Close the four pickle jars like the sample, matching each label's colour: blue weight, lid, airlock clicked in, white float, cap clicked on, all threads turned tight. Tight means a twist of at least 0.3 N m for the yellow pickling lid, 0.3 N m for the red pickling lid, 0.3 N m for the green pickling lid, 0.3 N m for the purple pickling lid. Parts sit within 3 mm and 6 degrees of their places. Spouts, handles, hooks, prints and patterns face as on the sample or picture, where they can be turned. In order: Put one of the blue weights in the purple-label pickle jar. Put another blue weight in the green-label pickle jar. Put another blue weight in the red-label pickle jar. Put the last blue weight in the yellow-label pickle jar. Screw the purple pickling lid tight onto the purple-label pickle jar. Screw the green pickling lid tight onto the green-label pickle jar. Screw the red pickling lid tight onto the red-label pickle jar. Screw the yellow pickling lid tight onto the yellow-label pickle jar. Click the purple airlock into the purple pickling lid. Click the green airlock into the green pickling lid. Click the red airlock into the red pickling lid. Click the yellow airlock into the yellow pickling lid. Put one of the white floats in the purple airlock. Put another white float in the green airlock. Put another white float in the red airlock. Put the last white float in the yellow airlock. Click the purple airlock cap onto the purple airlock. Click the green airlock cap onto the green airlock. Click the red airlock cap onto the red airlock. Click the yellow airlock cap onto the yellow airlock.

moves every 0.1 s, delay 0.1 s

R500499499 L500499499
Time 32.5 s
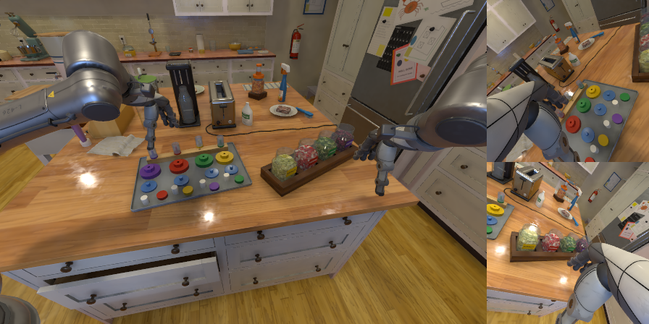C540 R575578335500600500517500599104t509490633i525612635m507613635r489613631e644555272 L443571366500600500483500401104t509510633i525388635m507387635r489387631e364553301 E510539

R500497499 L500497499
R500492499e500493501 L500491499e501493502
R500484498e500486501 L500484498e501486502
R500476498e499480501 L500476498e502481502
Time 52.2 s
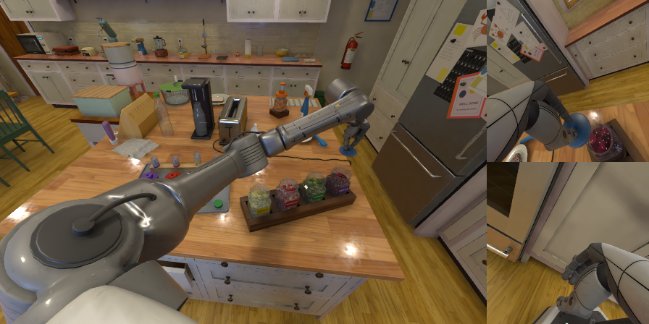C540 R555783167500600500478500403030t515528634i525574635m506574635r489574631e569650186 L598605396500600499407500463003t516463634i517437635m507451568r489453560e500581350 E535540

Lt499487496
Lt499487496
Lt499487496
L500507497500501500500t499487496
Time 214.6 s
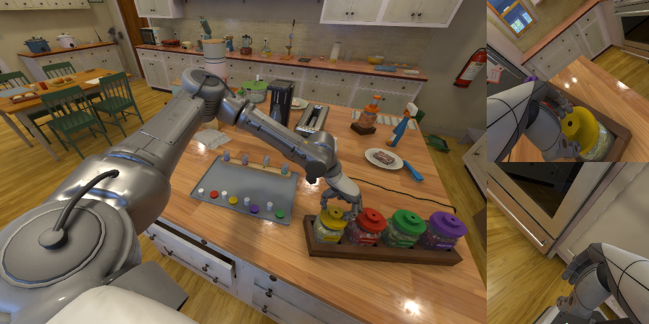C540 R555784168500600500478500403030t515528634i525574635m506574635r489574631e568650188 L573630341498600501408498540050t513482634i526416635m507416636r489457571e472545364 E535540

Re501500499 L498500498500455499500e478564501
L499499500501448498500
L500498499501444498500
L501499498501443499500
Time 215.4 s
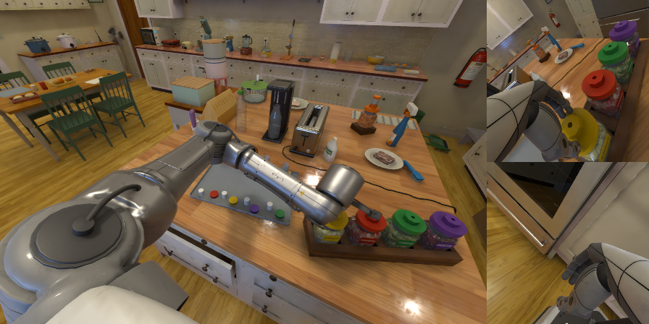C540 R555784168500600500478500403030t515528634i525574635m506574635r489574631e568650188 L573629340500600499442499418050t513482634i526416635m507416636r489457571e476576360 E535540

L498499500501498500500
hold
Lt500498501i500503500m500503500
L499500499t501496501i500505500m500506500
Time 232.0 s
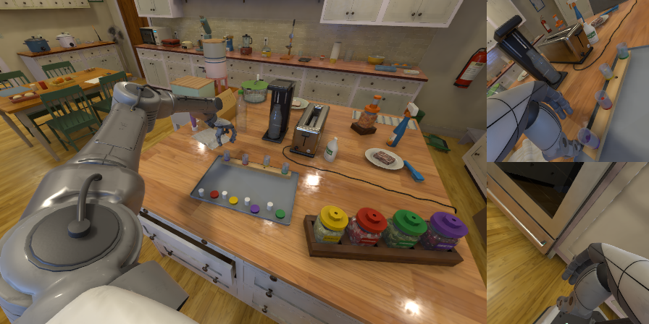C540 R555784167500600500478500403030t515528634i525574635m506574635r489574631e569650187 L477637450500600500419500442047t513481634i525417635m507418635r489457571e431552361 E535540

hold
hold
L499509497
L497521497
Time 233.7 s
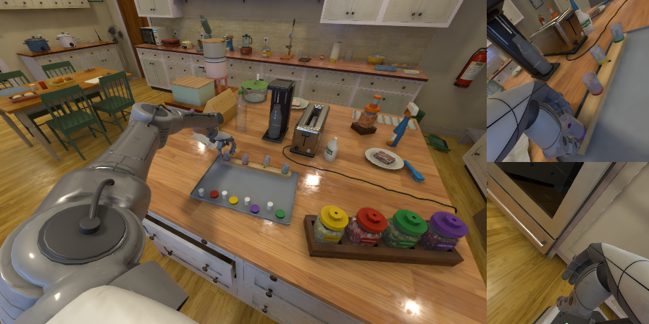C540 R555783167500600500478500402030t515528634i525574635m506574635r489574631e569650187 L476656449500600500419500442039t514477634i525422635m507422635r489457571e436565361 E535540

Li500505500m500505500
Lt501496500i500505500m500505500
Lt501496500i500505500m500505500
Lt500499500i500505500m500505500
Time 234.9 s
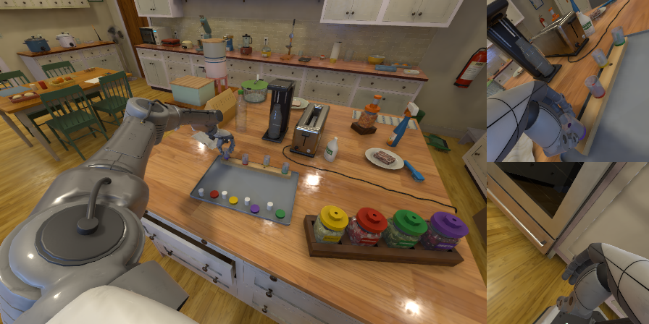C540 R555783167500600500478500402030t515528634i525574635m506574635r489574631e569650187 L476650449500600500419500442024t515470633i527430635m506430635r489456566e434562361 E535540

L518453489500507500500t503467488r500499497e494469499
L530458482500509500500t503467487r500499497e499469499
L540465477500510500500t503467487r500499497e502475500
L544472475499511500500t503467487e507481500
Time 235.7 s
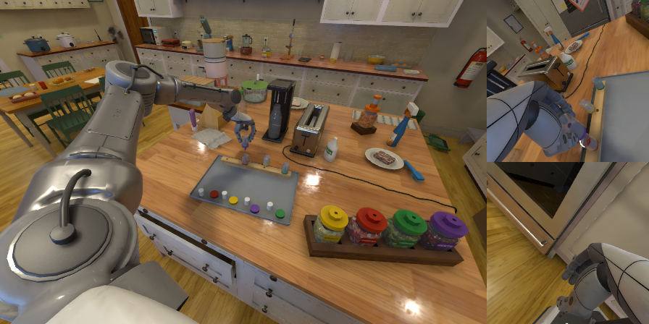C540 R555783167500600500478500402030t515528634i525574635m506574635r489574631e569650187 L503623435500600501407500464024t515470634i526430635m506430635r489454560e433540361 E535540

L546475474500511500500t503467488
L546475474500511500500t503467487e521490503
L546475474499511500500t503467487e525489503
L545474474499511500500t503467487
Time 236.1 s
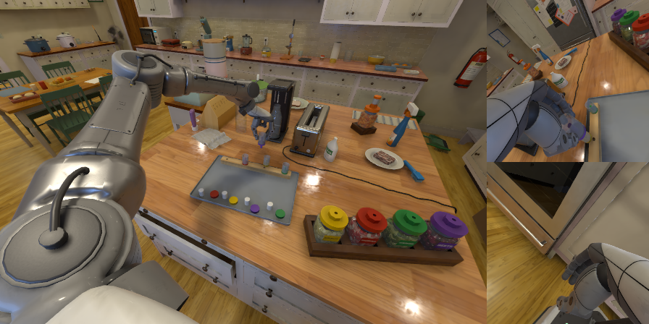C540 R555783167500600500478500402030t515528634i525574635m506574635r489574631e569650187 L522613425500600501402500478024t515470634i526430635m506430635r489454560e439535361 E535540

L545475474500510500500t503467487
L542477475500510500500t503467487
L527484483t503467487
L510493493t503467488
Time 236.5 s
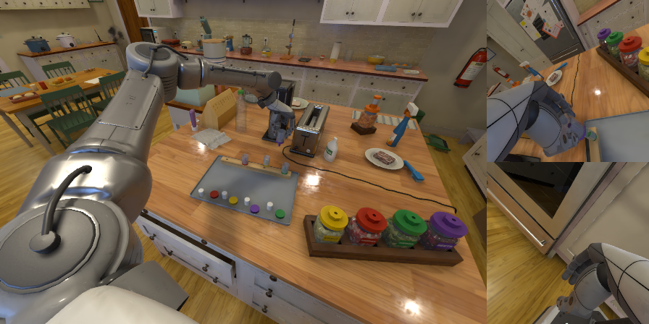C540 R555784167500600500478500403030t515528634i525574635m506574635r489574631e568650187 L539604416499600500400499493024t515470634i526430635m506430635r489454560e448532362 E535540

L500498498500500499500t503467488
Lt503467488
Lt503467487
Lt503467487
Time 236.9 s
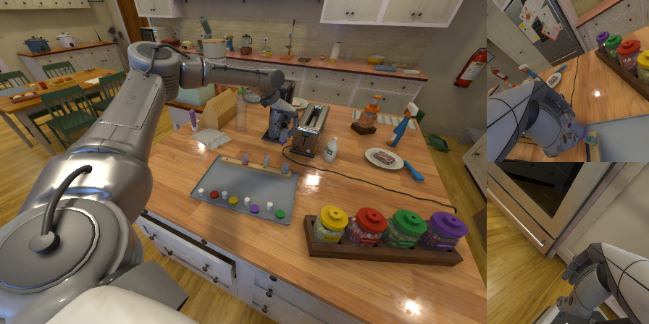C540 R555784167500600500478500403030t515528634i525574635m506574635r489574631e569650187 L540603415500600500400500493024t515470634i526430635m506430635r489454560e449531362 E535540

Lt503467487
Lt503467487 B500498496
Lt503467487 B501490485
Lt503467487 B502479468
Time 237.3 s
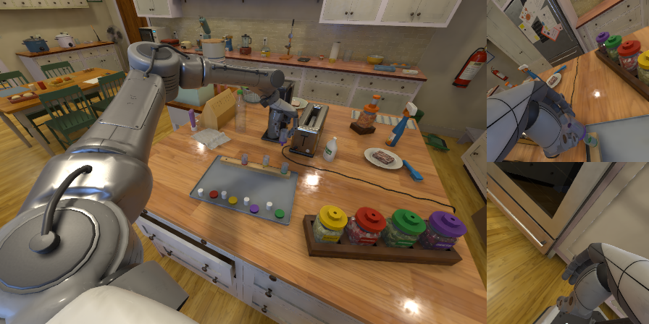C540 R555784167500600500478500403030t515528634i525574635m506574635r489574631e569650188 L540603415500600500400500493024t515470634i526430635m506430635r489454560e449531362 E535540

Lt503467487 B503468452
L508498495t503467487 B504460439
Lt503467487 B504455431
Lt503467487 B504452427
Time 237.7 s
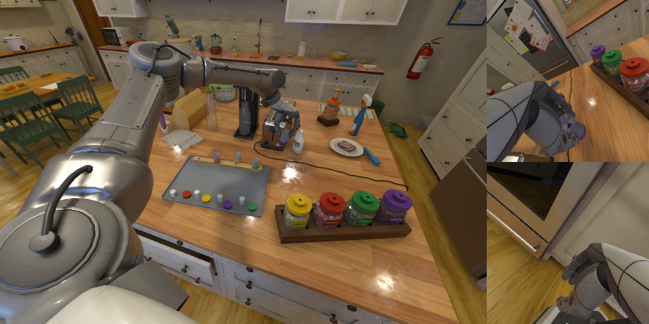C540 R556784167500600500478500403030t515528634i525574635m506574635r489574631e568650190 L541603415500600500400500493024t515470634i526430635m506430635r489454560e444531362 E535540

Lt503467487 B503454430
Lt503467487 B503458436
Lt503467487 B502466447
Lt503467487 B502475462
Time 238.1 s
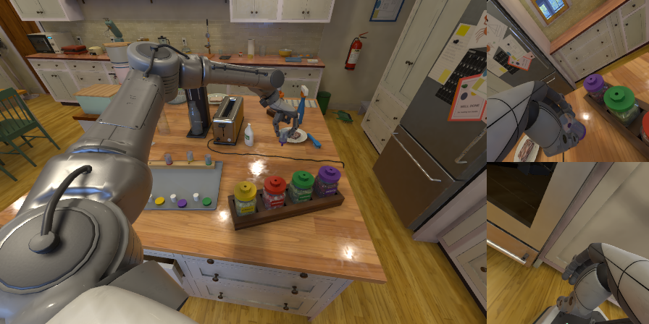C540 R554784167500600501478500402030t515528634i525574635m506574635r489574631e566650190 L540603415500600500400500493024t515470634i526430635m506430635r489454560e443531362 E535540

Lt503467487 B501487479
Lt503467487i497519493
Lt503467487
Lt503467487
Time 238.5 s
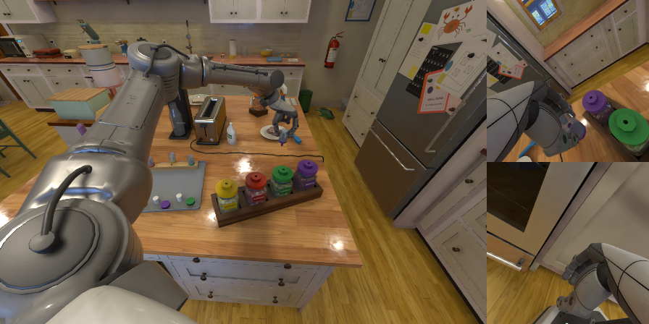C540 R554784168500600501478501402030t515528634i525574635m506574635r489574631e567650188 L539603416500600500400500493024t515470634i526430635m506430635r489454560e448532363 E535540

Lt503467487
Lt503467487
Lt503467487
Lt503467487
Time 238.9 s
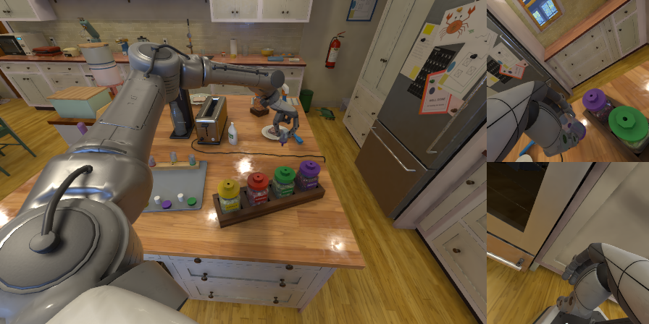C540 R555784167500600500478500403030t515528634i525574635m506574635r489574631e568650187 L540603415500600500400500493024t515470634i527430635m506430635r489454560e449532362 E535540

Lt503467487
Lt503467487
Lt503467487
L505499496500502500500t503467487
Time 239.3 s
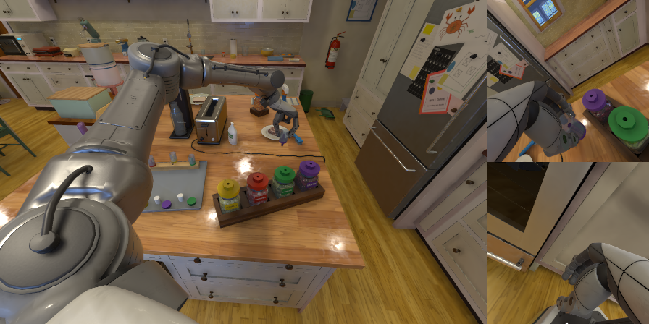C540 R555784167500600500478500403030t515528634i525574635m506574635r489574631e569650187 L540603415500600500400500493024t515470634i527430635m506430635r489454560e449532362 E535540

L524498486500511500500t503467487
L543498477500520500500t503467487
L553499472500525500500t503467487e553517502
L552500473500524500500t503467487e557516499
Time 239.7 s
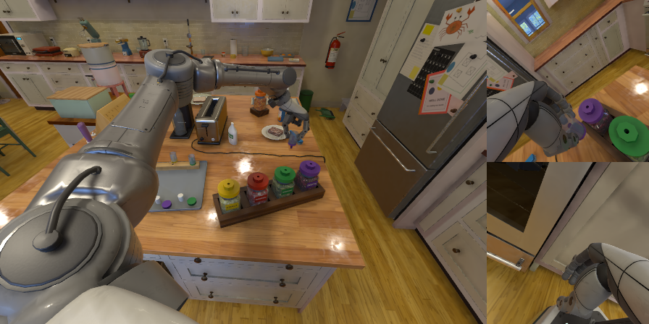C540 R555784167500600500478500403030t515528634i525574635m506574635r489574631e569650187 L552603410500600500401500512024t515470634i527430635m506430635r489454560e457535363 E535540

L545502476500521500500t503467487e553515495
L534506481500516500500t503467487
L519511488t503467487
L507513494t503467487
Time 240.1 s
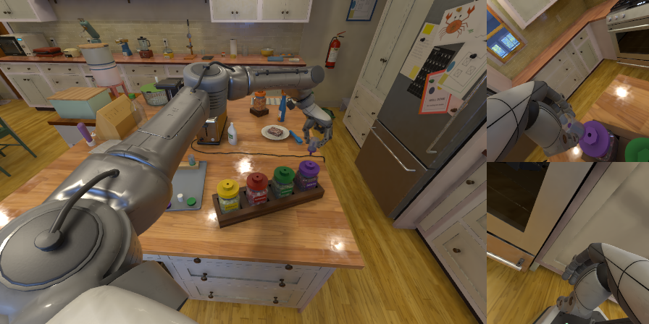C540 R555784167500600500478500403030t515528634i525574635m506574635r489574631e568650188 L568605402500600500408500538024t515470634i527430635m506430635r489454560e476541362 E535540

L500508498t503467487
L499502499t503467487
Lt503467487i496519493
L500499499t503467487
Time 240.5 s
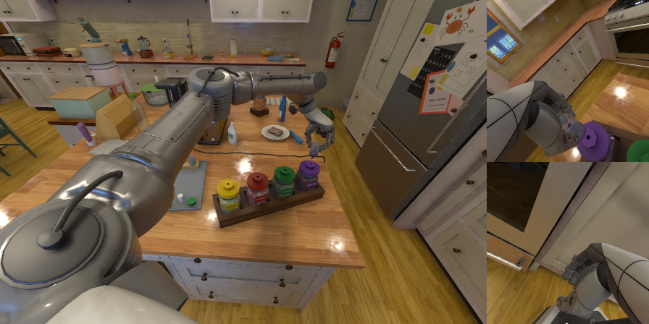C540 R555784167500600500478500403030t515528634i525574635m506574635r489574631e568650187 L570609401500600500408500538024t515470634i527430635m506430635r489454560e479544362 E535540

Lt503467487
Lt503467487
L499499499500501500500t503467487
Lt503467487
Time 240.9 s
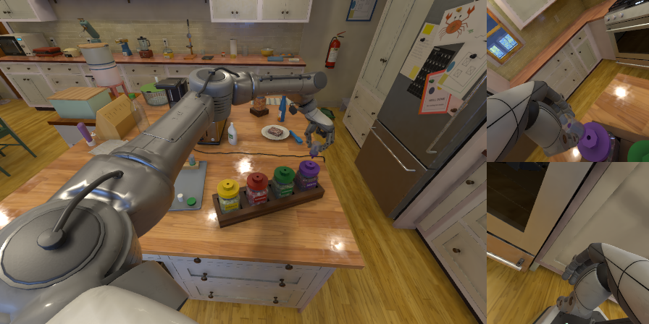C540 R555784167500600500478500403030t515528634i525574635m506574635r489574631e568650188 L570609401500600500408500538024t515470634i526430635m506430635r489454560e479544362 E535540

L499503498t503467487
L499509497501500500500t503467487
L499513497t503467487
L499512498t502467487
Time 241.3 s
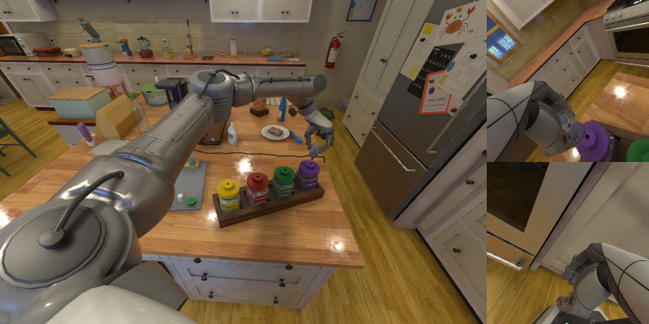C540 R555784167500600500478500403030t515528634i525574635m506574635r489574631e568650188 L570611401500600500408500539024t515470634i526430635m506430635r489454560e479545362 E535540

L499509498t502467487
L499507499t502467487
L499506499t502467487
L499507499t502467487
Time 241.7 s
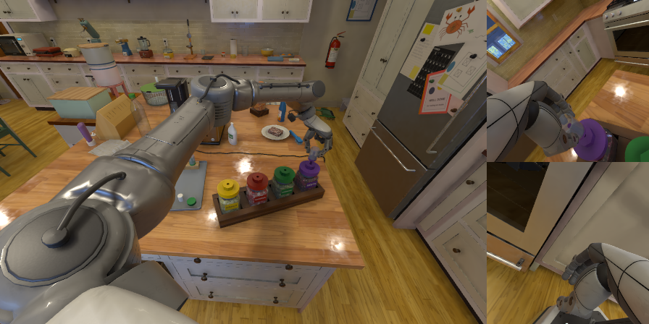C540 R555784167500600500478500403030t515528634i525574635m506574635r489574631e568650188 L570615401500600500408500539024t515470634i526430635m506430635r489454560e479547362 E535540

L499505499t502467487
Lt502467487
Lt502467487
Lt502467487
Lt502467487
Lt502467487
Lt502467487
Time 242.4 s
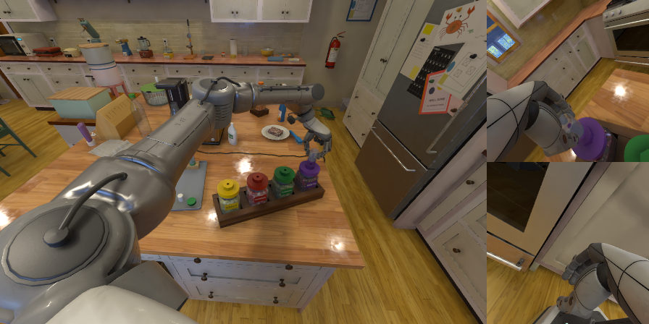C540 R555784167500600500478500403030t515528634i525574635m506574635r489574631e568650188 L570617401500600500408500539024t515470634i526430635m506430635r489454560e480549362 E535540

L498499499t502467487
Lt502467487
Lt502467487
Lt502467487
Lt502467487
L499501499t502464485i497521492m500517492
L499507499t503462484i497522492m500519492e507504499
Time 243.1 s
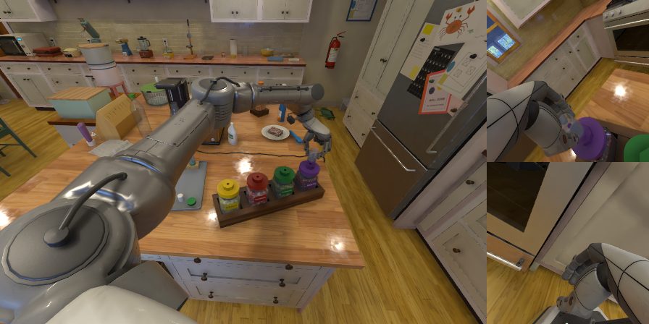C540 R555784167500600500478500403030t515528634i525574635m506574635r489574631e568650188 L569617401500600500408500539024t515470634i526430635m506430635r489454560e479549362 E535540

L499513498t503461484e507506499
L499514498t503461484
L499512498t503461483
L498511499t503461483
